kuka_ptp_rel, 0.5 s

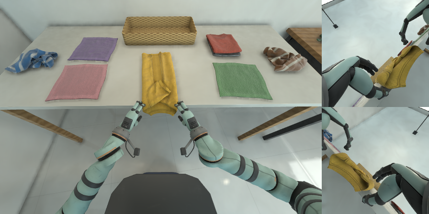R joints 18 43 -49 131 -38 -51 91, 446 -79 17, 72 30 -62, 57 25 78, 48, tips 13 9 105, 18 69 106, 3 70 106. L joints -2 17 -26 131 -13 -26 32, 444 85 21, 73 -29 -62, -57 24 -78, 48, tips 13 -9 105, 18 -70 106, 3 -69 105. Torso joints 153. Base. Head 0 45. Camera 198 0 468, 52 0 -86, 0 -100 0

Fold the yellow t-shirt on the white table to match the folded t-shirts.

R: PTP_REL {A1 -1.56, A2 -0.63, A3 -0.39, A4 -2.14, A5 -9.15, A6 2.35, A7 5.59}
R: GRIP(53.7)
R: SET_thumb({thumb_x -0.1, thumb_y -2.3, thumb_z 0.0})
R: SET_index({index_x 0.0, index_y 3.0, index_z 0.0})
R: SET_middle({middle_x 0.0, middle_y 3.7, middle_z 0.1})
L: PTP_REL {A1 -2.11, A2 -1.66, A3 0.98, A4 -2.48, A5 -4.42, A6 8.37, A7 -1.07}
L: GRIP(53.4)
L: SET_thumb({thumb_x -0.1, thumb_y 2.8, thumb_z 0.0})
L: SET_index({index_x 0.1, index_y -3.7, index_z 0.0})
L: SET_middle({middle_x 0.0, middle_y -2.8, middle_z 0.0})
